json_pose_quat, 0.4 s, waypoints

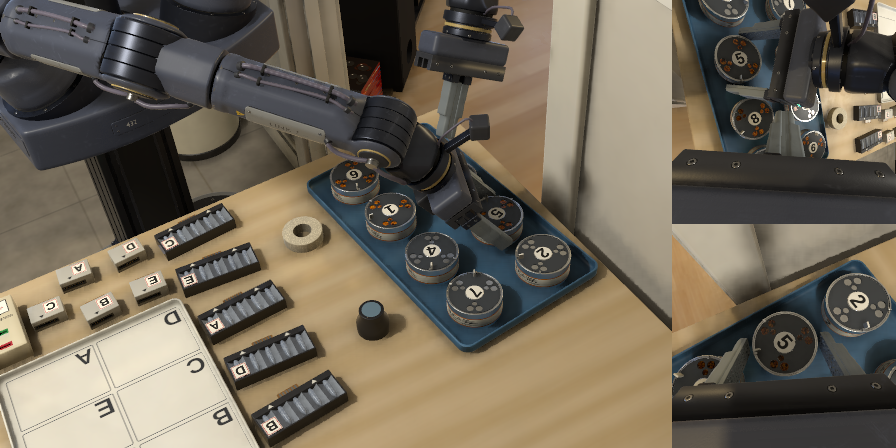R 695 199 829, 30 53 -79, 87 -49 0, 81. L 602 202 925, 25 -53 -81, -33 -84 44, 0. Camera 1355 -429 1749, -61 36 -71, 59 80 -11
{"right": {"position": [0.695, 0.199, 0.829], "rotation": [0.162, -0.817, -0.480, -0.276], "gripper": 0.081}, "left": {"position": [0.602, 0.202, 0.925], "rotation": [0.255, 0.943, -0.131, 0.169], "gripper": 0.000}}

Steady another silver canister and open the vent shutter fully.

{"right": {"position": [0.696, 0.194, 0.867], "rotation": [0.158, -0.810, -0.489, -0.283], "gripper": 0.041}, "left": {"position": [0.601, 0.211, 0.928], "rotation": [0.226, 0.940, -0.176, 0.188], "gripper": 0.040}}
